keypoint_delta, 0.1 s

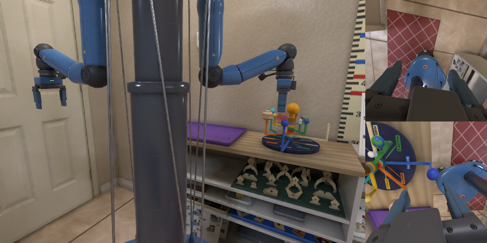R 420 128 851, 1 100 0, -42 0 -91, 70. L -589 113 901, -3 100 2, 52 0 85, 94. Base. Camera 339, 0 21 98, 100 1 0

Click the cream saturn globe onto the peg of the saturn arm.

R479497553500500502503501501 L500500501500501499500500499 B500500500
